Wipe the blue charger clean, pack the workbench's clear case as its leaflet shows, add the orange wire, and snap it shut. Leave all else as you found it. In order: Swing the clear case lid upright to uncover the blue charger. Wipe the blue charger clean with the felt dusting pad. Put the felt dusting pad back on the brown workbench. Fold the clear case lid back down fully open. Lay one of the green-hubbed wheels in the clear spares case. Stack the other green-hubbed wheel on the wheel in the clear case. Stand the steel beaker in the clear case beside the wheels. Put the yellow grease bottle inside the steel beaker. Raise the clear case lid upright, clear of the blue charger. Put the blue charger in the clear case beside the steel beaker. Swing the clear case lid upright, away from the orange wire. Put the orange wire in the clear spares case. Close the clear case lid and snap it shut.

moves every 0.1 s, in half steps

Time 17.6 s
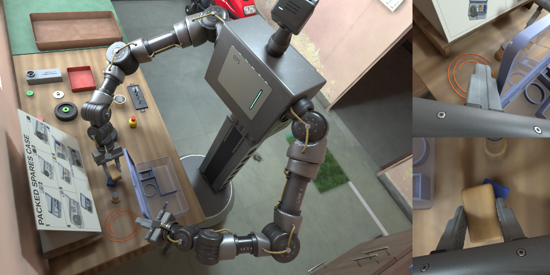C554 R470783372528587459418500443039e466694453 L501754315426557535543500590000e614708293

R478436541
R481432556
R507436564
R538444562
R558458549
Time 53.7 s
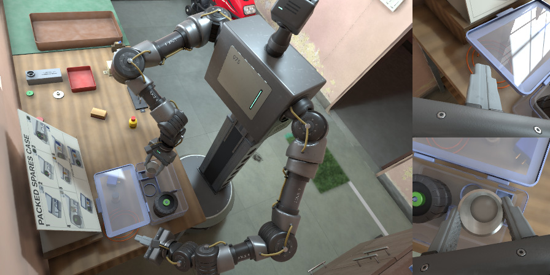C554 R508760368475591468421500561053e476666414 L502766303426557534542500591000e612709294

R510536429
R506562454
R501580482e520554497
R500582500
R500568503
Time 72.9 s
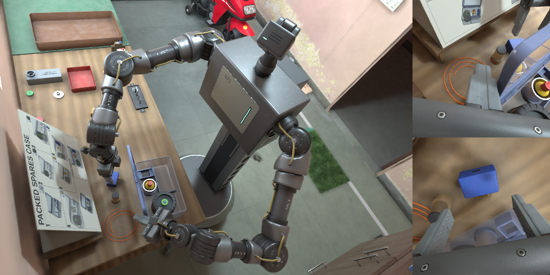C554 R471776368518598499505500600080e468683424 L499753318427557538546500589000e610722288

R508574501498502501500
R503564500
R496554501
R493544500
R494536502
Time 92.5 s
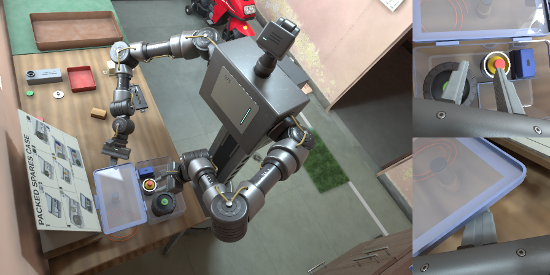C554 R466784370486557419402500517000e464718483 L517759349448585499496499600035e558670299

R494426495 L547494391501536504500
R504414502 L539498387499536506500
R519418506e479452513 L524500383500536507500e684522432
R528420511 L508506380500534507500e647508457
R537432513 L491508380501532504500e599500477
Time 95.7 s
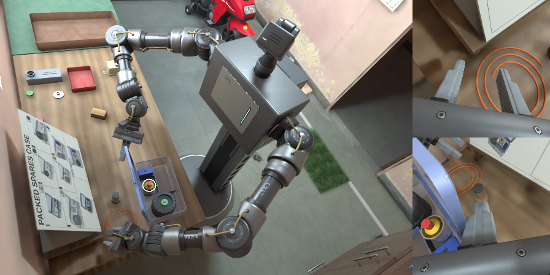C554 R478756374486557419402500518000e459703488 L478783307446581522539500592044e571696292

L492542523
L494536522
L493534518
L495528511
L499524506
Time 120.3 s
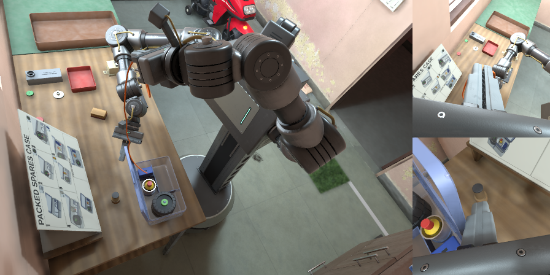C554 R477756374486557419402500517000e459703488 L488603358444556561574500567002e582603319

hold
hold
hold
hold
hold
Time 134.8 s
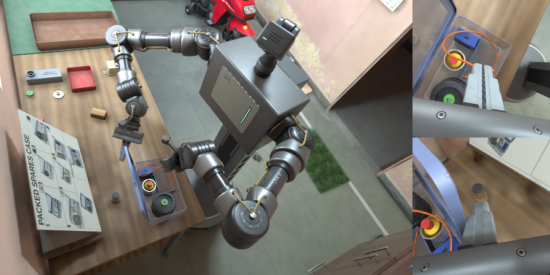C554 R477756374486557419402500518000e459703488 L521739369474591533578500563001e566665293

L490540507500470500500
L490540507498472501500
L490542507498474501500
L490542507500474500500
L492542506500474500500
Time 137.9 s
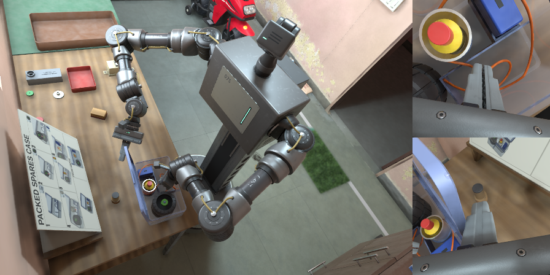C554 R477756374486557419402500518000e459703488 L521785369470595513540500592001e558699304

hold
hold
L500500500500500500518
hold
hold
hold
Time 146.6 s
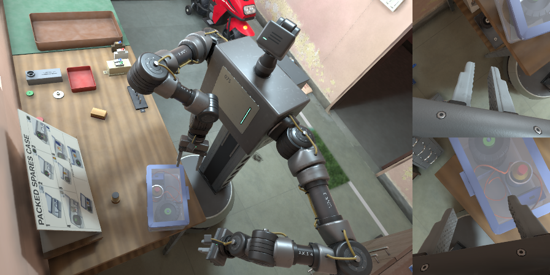C554 R543745369495588453401500510070e493655399 L561754296463591516540500592019e645676276

hold
hold
hold
hold
hold
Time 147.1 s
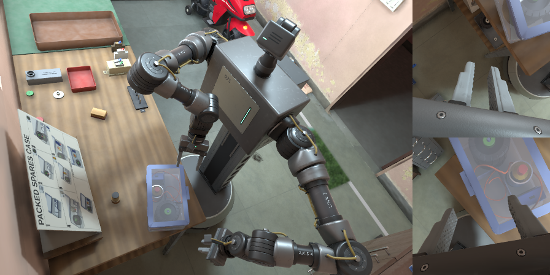C554 R543745369495588453401500510070e493655399 L561754296463591516540500592019e645676276

hold
hold
hold
hold
hold
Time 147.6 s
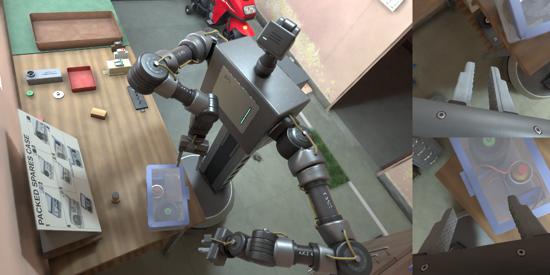C554 R543745369495588453401500510070e493655399 L561754296463591516540500592019e645676276

done
